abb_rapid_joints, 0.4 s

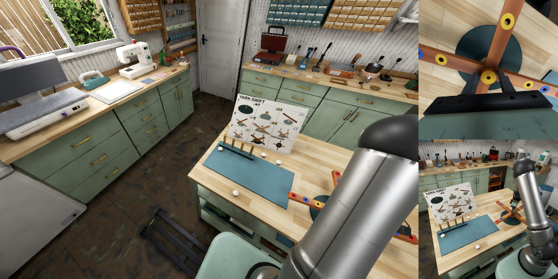R joints -3 37 -42 113 36 44 90, 448 -234 92, 0 0 -100, -50 86 0, 46. Torso joints 587. Base. Camera 2 190 728, 59 34 -73, 50 -87 0
MoveAbsJ [-3.2,36.9,-41.9,112.9,35.5,43.8,90.1], vmax, fine, tool0;
g_MoveTo 46.0;
Set_torso [586.5];
Set_base [0.0,0.0,0.0];

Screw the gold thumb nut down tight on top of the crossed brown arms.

MoveAbsJ [6.1,33.0,-29.5,112.9,24.5,40.3,48.0], vmax, fine, tool0;
Set_base [0.0,-0.2,0.0];
